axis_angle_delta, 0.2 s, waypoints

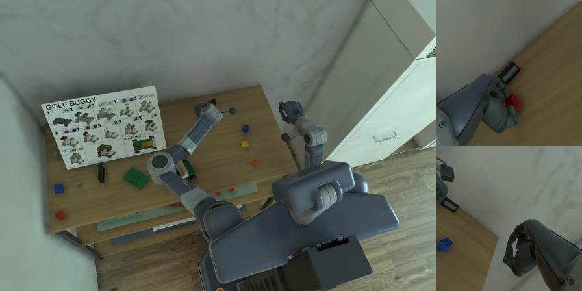R 520 -208 151, 50 0 -87, 86 9 50, 0, tips 17 40 105, 20 51 107, 7 44 67, -10 42 60, -22 40 55. L 644 88 15, 0 0 -100, -100 4 0, 11, tips 18 -28 106, 18 -65 108, 6 -44 74, -10 -40 66, -22 -39 60. Base. Camera -117 363 1268, 43 -20 -88, -28 -96 9

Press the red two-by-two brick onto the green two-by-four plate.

right position: 0.0 0.0 0.0; rotation: -0.88 0.48 0.00 0.1; thumb: 0.1 0.2 -0.1; index: 0.0 -0.2 0.0; middle: 0.0 0.0 0.0; ring: 0.0 0.0 0.0; little: 0.1 0.0 0.0
left position: 0.0 0.0 0.0; rotation: 0.35 0.92 0.19 0.1; gripper: 0.6; thumb: 0.0 -0.4 0.0; index: 0.0 0.5 0.0; middle: 0.0 0.1 0.0; ring: 0.0 0.0 -0.1; little: 0.0 0.0 0.0
base: 0.0 0.0 0.0
